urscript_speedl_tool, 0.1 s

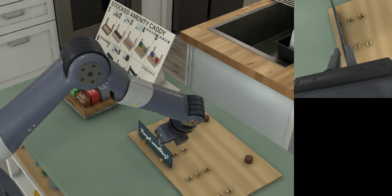R 59 866 970, -27 87 42, 84 0 54, 17. Base. Camera 963, 0 59 81, 100 0 0

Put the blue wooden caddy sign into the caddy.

speedl(in_tool([-0.045, -0.003, 0.077, 0.00, 0.00, 0.00]), a=5)
rq_move(220)
set_base([0.000, 0.000, 0.00])
